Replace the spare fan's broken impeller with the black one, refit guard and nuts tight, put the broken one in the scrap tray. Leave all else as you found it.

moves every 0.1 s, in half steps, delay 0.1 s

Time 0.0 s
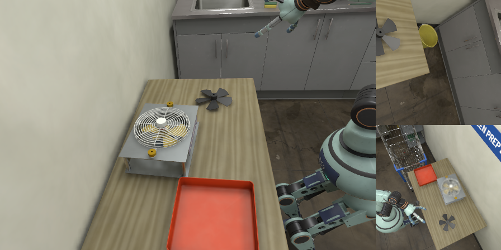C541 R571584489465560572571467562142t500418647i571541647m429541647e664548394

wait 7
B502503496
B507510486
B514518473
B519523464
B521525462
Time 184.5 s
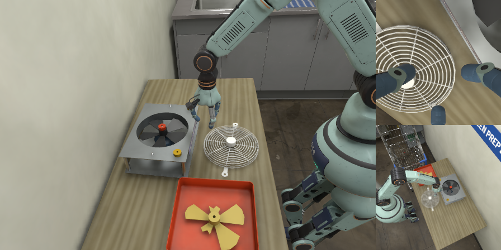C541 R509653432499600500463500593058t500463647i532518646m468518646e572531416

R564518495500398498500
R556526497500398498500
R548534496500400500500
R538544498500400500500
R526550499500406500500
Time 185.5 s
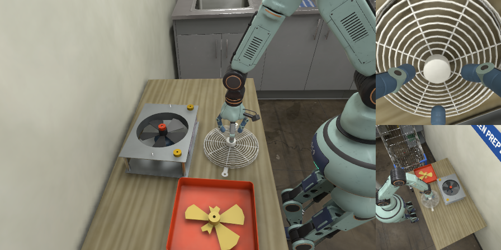C541 R530671430500600500410500457058t500463647i532518646m468518646e571532418

R500502500
hold
hold
R500510500500504500500
R498520500500508500500
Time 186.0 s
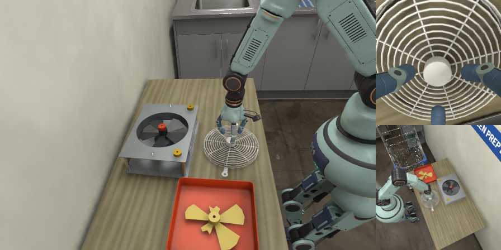C541 R530673430500600500412500453058t500463647i532518646m468518646e570533418

R498530502500510500500
R498534502500512500500
R500532500500512500500
R500524500500508500500
hold
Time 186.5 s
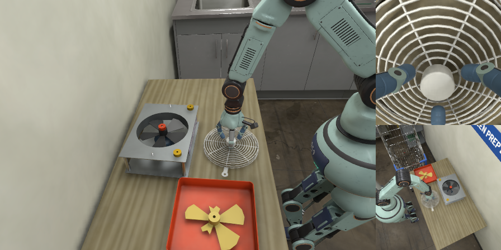C541 R530680431500600500408500461058t500463647i532518646m468518646e565537420

hold
R500500500
hold
Rt500506500i495497500m505497500
Rt500512500i490494500m510494500
Rt500512500i490494500m510494500
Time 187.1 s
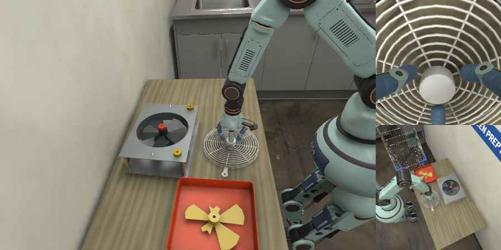C541 R530681431500600500407500462052t500467647i529517646m470517647e564538420

Ri491494500m510494500
Rt500503498i497498498m504498498
Rt500507496i491495495m509495495
Rt500513494i485492492m515491492
Rm515491492
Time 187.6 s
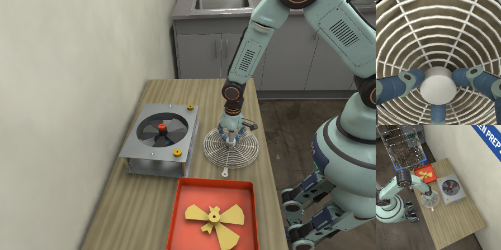C541 R530681431500600500407500462034t500475646i522512646m478513646e564539420

R500498500i485492493
R500488500t500512495i485491492m516491492
R500472500
R500450500t500513494i484491492
R502430500m516490492
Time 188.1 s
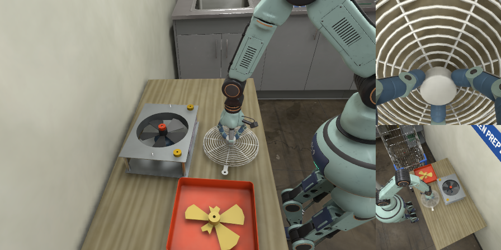C541 R530677431500600500408500462033t500475646i521512645m478512645e566537419

R502420500
R500416500
R496418500
R490422501
R476436503
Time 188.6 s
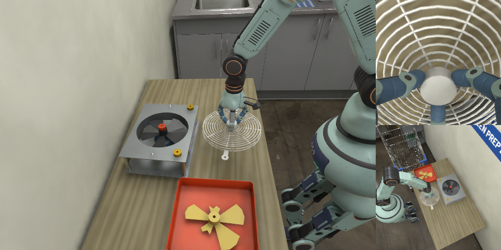C541 R529655431500600500407500462033t500476645i521512645m478512645e580525416

R456454504
R432476505500498500500
R414490506500494500500
R400496507500494500500
R396500507500496500500
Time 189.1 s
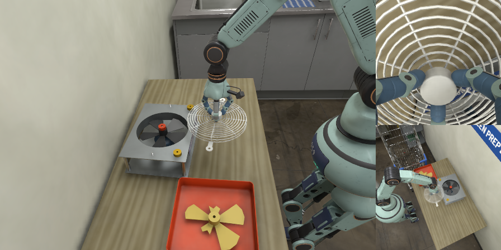C541 R513647432500600500409500460033t500476645i521512645m478512645e579526415

R396500507500496502500
R396500507500494502500
R396498507
R396498507502496502500
R396498507502494502500
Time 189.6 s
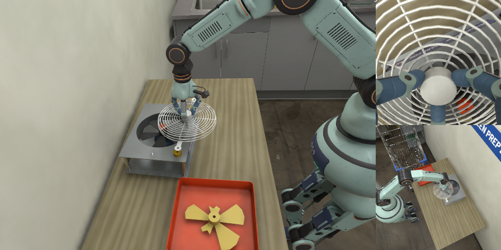C541 R484647435501600500410501456033t500476645i521512645m478512645e561541418

R404500507
R418500506500496502500
R438502505
R466508502
R486514501
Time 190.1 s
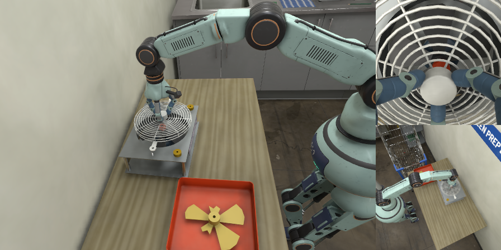C541 R463648436501600500412501453033t500476645i521512645m478512645e547563419

R496510502
R498502500500500502500
hold
R500498500
hold
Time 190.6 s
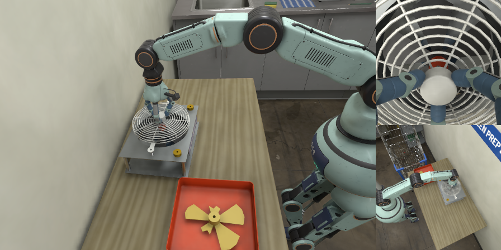C541 R462649436500600500412500453033t500476645i521512645m478512645e545566419

R502504500
R502510500500498500500
R502512500
R500514500
R500512500t500513495i485490492m517490491
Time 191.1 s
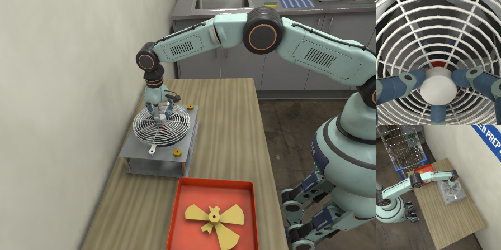C541 R462652436500600500412500452033t500476645i521512645m478512645e545567420

R500510500
R500506500
hold
hold
hold
R500502500
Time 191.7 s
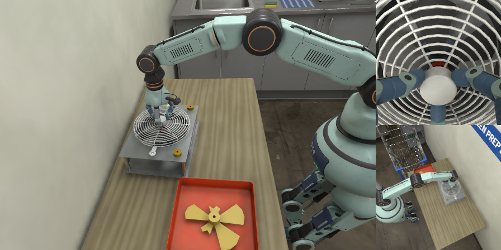C541 R462654436500600500412500452033t500475646i521512645m478512645e545568420

R500508500
R500512500
R500510500
R500506500
hold
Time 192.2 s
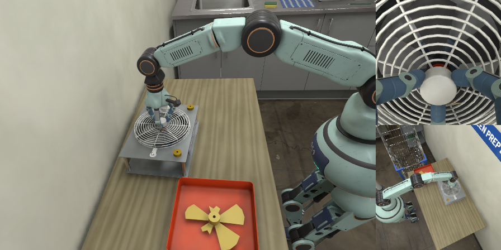C541 R462656436500600500412500452033t500475646i521512645m478512645e545569420

hold
Rt500507498i492495497m508495497
Rt500500501i499500500m501500500
Rt500498500i502501500m498501500
Rt500496500i503502500m497502500
Rt500494499i505503500m495503500
Rt500494500i505503501m495503501
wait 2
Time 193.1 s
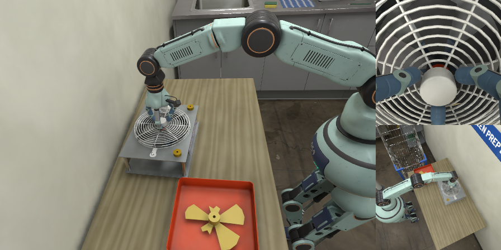C541 R462656436500600500412500452046t500468646i527515646m473515646e544569420

Rt500499501
Ri501501500m499501500
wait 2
R500494500
R500484500
R500474498500498500500
R502472496500496500500
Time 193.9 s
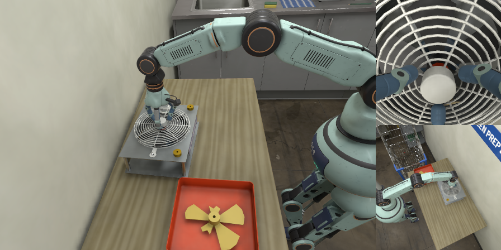C541 R462655436500600500412500452051t500466647i529517646m471517646e545568420

R504478490500486500500
R509488482500470500500
R515496471500450500500
R520498459500432500500
R525500449500418500500
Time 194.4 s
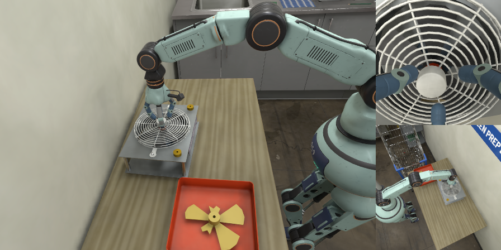C541 R465650431500600500430500428051t500466647i529517646m471517646e548560416

R527500445500410500500
R527500441500404500500
R529500441500402500500
R529502441500402500500
R527502441500402498500
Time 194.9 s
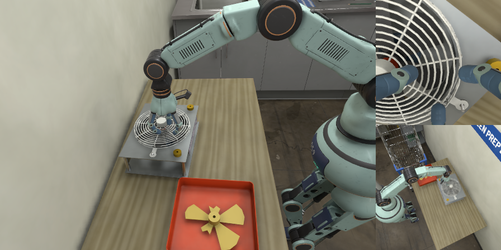C541 R471650417499600500501500400051t500466647i529517646m471517646e552553410

R525502445500404498500
R525504449500406500500
R522506455500414500500
R518506465500428500500
R511508477500448500500
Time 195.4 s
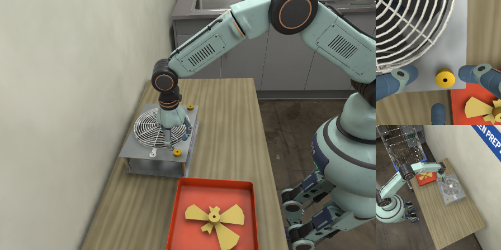C541 R478651402500600500582500442051t500466647i529517646m471517646e555547403

R505508488500466500500
R502508496500482500500
hold
R500500500
hold
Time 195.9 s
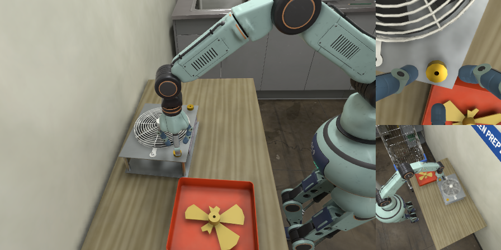C541 R479653399500600500593500462051t500466647i529517646m471517646e555547402

hold
R500510500t500503500i498499500m502499500
R498522500t500508498i491495498m509495498
R498532500t500503499i497498499m503498499
R498536500498498500500t500508498i490494497m510494497
R498532500t500499501i502501501m498501501
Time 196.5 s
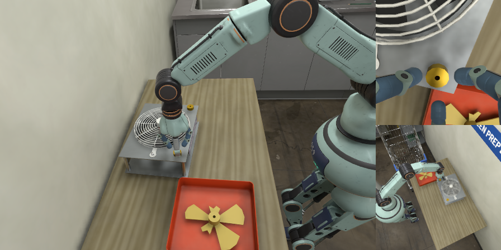C541 R479657399500600500592500462040t500472646i524514645m476514645e554549402

R498524500500500500500
R498514500
R500504500i502501501m498501501
hold
Rt500499500
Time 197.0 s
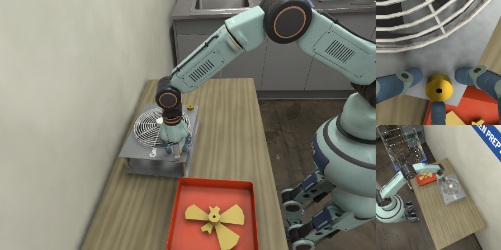C541 R479662399500600500593500463042t500471646i525515646m475515646e552552402

Rt500506500i496497500m505497500
Rt500512500i490494500m510494500
Rt500511500i490494500m510494500
Rt500503499i496498499m504498499
Rt500504497i494497496m506497496
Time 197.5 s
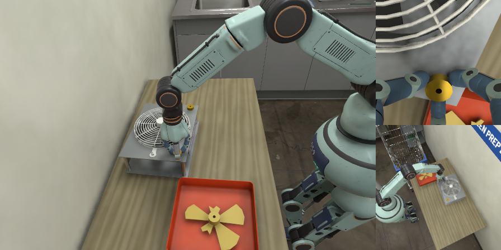C541 R479662399500600500593500463026t500480647i519511647m482510647e552552402

Rt500507496i490494494m510495494
R500498500m509495496
R500490500i491495496
R498480500
R492474500i492495496
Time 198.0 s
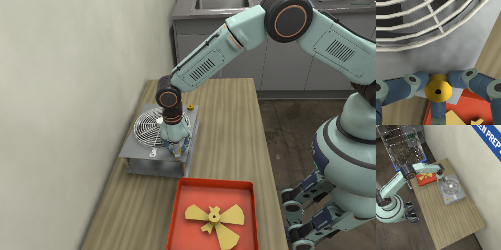C541 R479660399500600500593500463024t500480646i518510645m483510646e553551402

R484472501
R468480502
R450490501
R438498501
R434500503
